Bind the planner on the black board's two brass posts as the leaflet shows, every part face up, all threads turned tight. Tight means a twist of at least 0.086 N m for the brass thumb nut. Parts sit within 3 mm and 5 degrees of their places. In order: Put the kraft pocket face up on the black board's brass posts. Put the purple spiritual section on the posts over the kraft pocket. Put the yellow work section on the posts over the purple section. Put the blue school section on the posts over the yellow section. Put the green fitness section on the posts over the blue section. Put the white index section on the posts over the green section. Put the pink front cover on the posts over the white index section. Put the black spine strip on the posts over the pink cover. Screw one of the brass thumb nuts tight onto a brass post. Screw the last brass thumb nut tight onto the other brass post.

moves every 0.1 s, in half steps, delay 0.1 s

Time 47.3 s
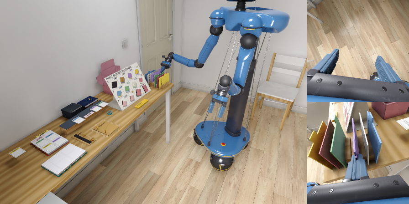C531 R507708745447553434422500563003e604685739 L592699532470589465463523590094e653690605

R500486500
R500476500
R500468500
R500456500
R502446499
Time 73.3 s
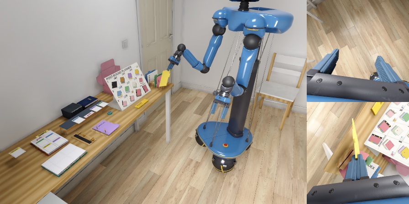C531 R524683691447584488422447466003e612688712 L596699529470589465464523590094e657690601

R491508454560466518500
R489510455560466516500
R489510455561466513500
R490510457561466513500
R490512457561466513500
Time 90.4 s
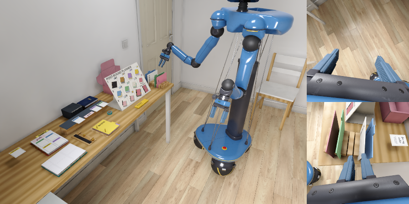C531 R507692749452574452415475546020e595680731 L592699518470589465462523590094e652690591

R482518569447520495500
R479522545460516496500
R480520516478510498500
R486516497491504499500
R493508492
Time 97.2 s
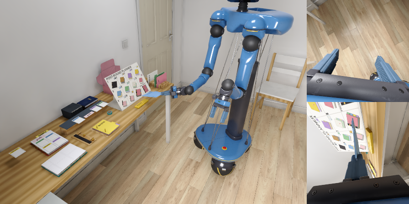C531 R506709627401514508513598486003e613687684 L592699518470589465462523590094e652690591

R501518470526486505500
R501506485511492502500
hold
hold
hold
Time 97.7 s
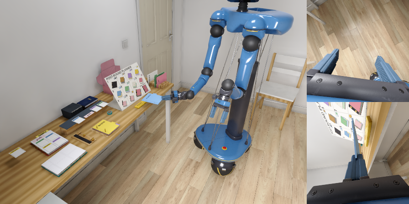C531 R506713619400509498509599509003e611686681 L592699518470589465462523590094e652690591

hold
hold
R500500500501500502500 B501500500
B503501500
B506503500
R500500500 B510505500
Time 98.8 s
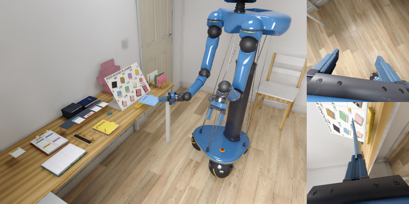C531 R498713612400508498508599509003e604686675 L584699511470589465462523590094e645690585

B527512500
B530513500
B532514499
B534515499
B536516500
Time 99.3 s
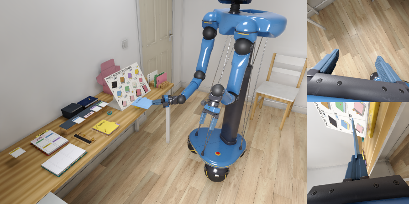C531 R485713601400508499508599509003e591686664 L570699499470589465462523590094e632690573

B537517500
B538517500
B539518499
B540518499
B541518499
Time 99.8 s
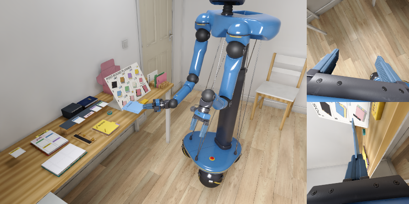C531 R467713586400508499508599509003e574686649 L552699484470589465463523590094e614690558

B541517500
B540518500
B539518500
B539517499
B538516499
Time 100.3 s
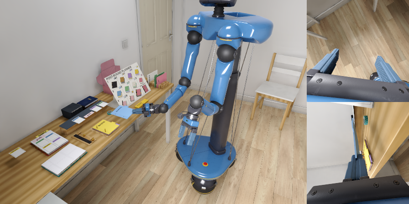C531 R448714570400509499508599509003e556686633 L533699468470589465463523590094e595690542

B536516499
B534516500
B533515500
B531513500
B528512499
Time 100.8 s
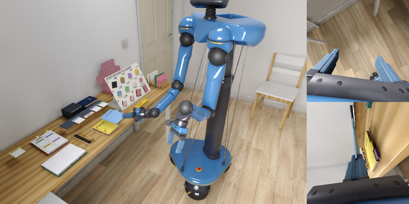C531 R432714557400509499508599509003e539686619 L517699454470589465463523590094e579690528

B526512499
B523511500
B520509500
B517507500
B515506500
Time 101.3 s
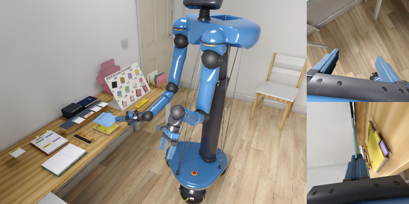C531 R421714547400509499508599509003e527686609 L505699445470589465463523590094e567690518

B511505500
B508503500
B504502500
hold
hold
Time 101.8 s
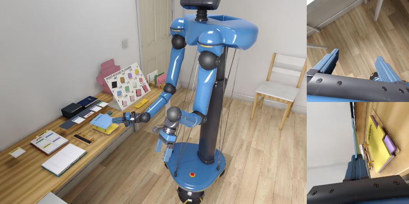C531 R417714544400509499509599509003e523686605 L501699442470589465463523590094e562690514

hold
hold
hold
R504508500
R511516500
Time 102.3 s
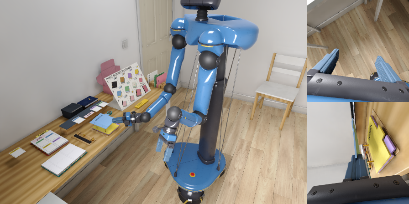C531 R417714544400509499508599509003e523686605 L502699442470589465463523590094e562690514

R511518502
R509516501
R504516500
R500514500
R500518500
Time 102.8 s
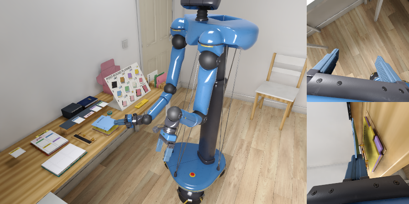C531 R420719544400508499508599509003e523686605 L502699442470589465463523590094e562690514

R500520500
R500520500
R500514500
R500508500
hold
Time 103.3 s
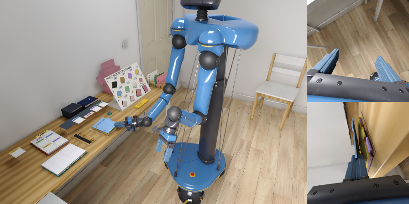C531 R420724544400508499508599509003e522685603 L502699442470589465463523590094e562690514

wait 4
R503500501
hold
hold
hold
R501500502500500500510
R501500502500500500506
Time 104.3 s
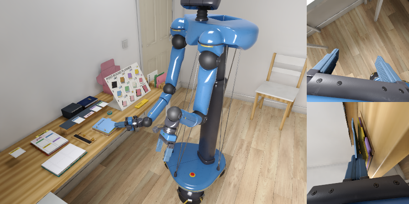C531 R420724544400509499508599509003e522685603 L502699442470589465463523590094e562690514

hold
R500498500
R503498503
R510498505
R523496510
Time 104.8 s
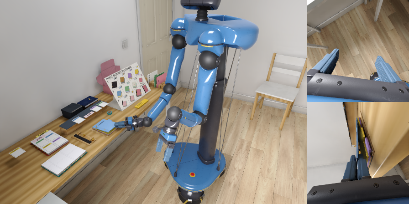C531 R420724545400509499508599509008e522685604 L502699442470589465463523590094e562690514

R536494516
R546490519
R546484521
R537476518500500500512
R521464509
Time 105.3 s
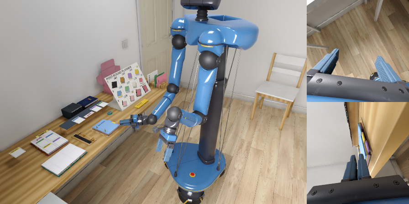C531 R430721549400509499509599509008e530689612 L502699442470589465463523590094e562690514

R505458502
R497462497
R494474496
hold
R498496501
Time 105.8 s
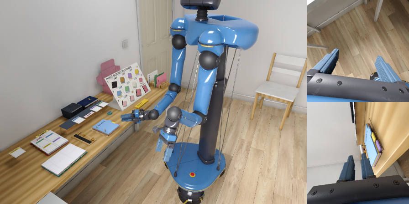C531 R432712550400509499509599509020e533690616 L502699442470589465463523590094e562690514

hold
hold
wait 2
B498499500
B493497500
B486493500
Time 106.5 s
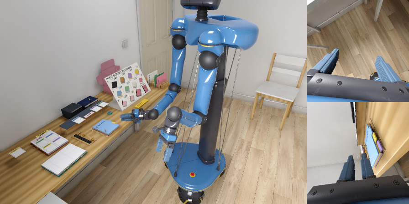C531 R432712550400509499509599509020e533690616 L502699442470589465463523590094e563690515

B479489500
B472486501
B465483501
B459480500
B454478500
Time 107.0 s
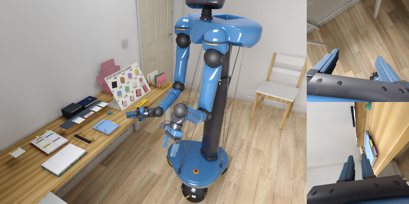C531 R442712559400509499509599509020e544690626 L512699452470589465463523590094e573690524

B450476501
B447474501
B444472501
B441471501
B439470501
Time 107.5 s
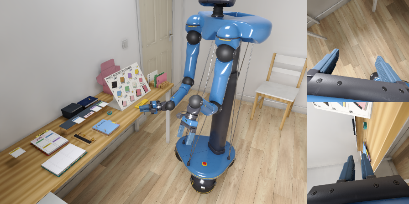C531 R466712581400509499509599509020e567690647 L536699473470589465463523590094e597690546

B438470500
B439470500
B440470501
B442471501
B445473501
